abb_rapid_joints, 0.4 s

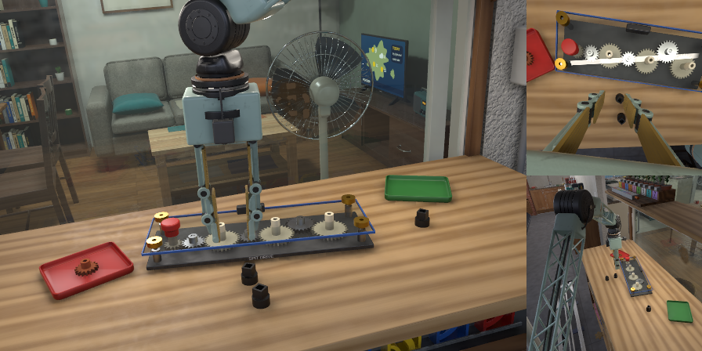R joints -54 37 84 0 57 65, 540 694 106, 1 1 -100, -19 -98 -2, 48. Torso joints 13. Base. Camera -226 816 495, 91 -22 -36, -26 -96 -7
MoveAbsJ [-53.8,37.4,84.0,-0.3,57.5,65.0], vmax, fine, tool0;
g_MoveTo 48.4;
Set_torso [13.2];
Set_base [0.0,0.0,0.0];

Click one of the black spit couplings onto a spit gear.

MoveAbsJ [-54.2,37.1,89.2,0.0,53.7,65.3], vmax, fine, tool0;
Set_base [0.0,-0.1,0.0];
